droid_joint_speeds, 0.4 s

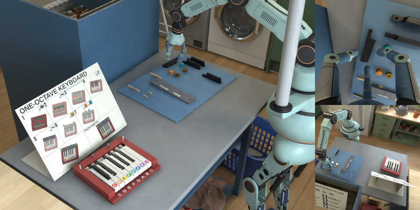R joints -19 56 66 -4 44 -156, 647 216 67, 18 3 -98, -98 5 -17, 52, tips 0 -34 147, 30 17 146, -29 17 147. Torso joints 320. Base. Camera -878 1402 1140, 66 -47 -59, -58 -82 1

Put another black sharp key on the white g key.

[0.00, 0.07, 0.08, -0.02, -0.19, -0.45, 0.64, 0.000, 0.000, 0.000, 0.000, 0.000, 0.000, 0.000, 0.000, 0.000, 0.000, 0.000, 0.000, 0.000]
